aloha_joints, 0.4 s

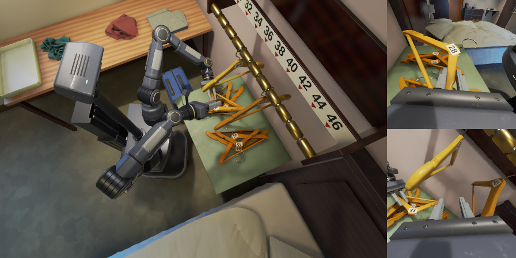R joints -2 4 48 110 105 -27 21, 446 48 1214, 81 49 -32, 57 -51 65, 38. L joints 65 38 45 103 26 57 58, 451 225 920, 23 -90 -38, -97 -24 -4, 21. Torso joints 453. Base. Camera 391 -331 1966, -5 32 -95, 100 3 -4
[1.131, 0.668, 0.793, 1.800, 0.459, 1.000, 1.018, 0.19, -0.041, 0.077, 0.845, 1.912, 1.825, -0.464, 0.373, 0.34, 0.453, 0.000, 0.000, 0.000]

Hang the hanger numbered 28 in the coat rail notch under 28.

[1.006, 0.760, 0.792, 1.615, 0.299, 1.235, 0.987, 0.00, -0.100, 0.089, 0.851, 2.151, 1.253, -0.459, 0.711, 0.34, 0.453, 0.000, 0.000, 0.000]
